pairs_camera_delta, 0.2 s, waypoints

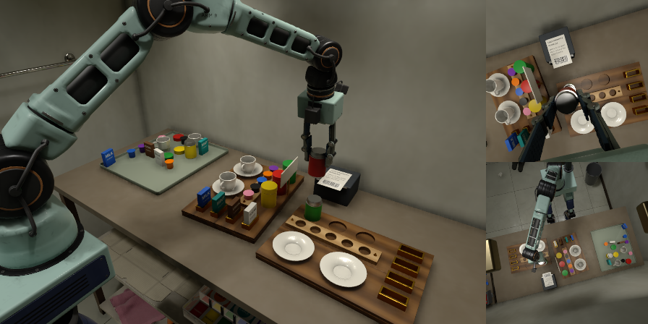R 205 -17 881, 11 79 60, 80 28 -52, 47. Base. Camera 1424, -1 -87 -49

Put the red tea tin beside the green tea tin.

position x=+36 y=+39 z=-10 rotation rx=+0.0 ry=+0.2 rz=-0.2 grip=-3 | base forward=+0 left=+0 turn_left=+0.0
